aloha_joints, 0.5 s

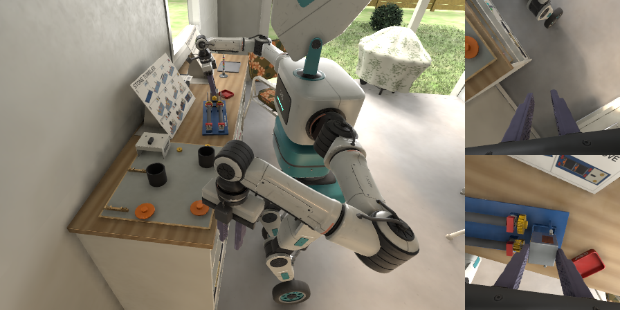R joints 94 78 -91 82 -89 105 3, 380 -544 104, -21 0 -98, 1 -100 0, 50. L joints 101 88 -82 115 -81 107 -96, 340 430 178, 0 0 -100, -82 58 0, 32. Torso joints 371. Base. Camera 372 787 750, -6 -77 -64, -100 6 2
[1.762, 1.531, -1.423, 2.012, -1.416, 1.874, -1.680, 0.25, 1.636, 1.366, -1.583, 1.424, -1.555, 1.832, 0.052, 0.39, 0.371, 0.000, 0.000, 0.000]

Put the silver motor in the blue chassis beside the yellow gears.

[1.757, 1.532, -1.418, 2.011, -1.416, 1.874, -1.682, 0.25, 1.637, 1.370, -1.666, 1.427, -1.539, 1.744, 0.056, 0.31, 0.371, 0.000, 0.000, 0.000]
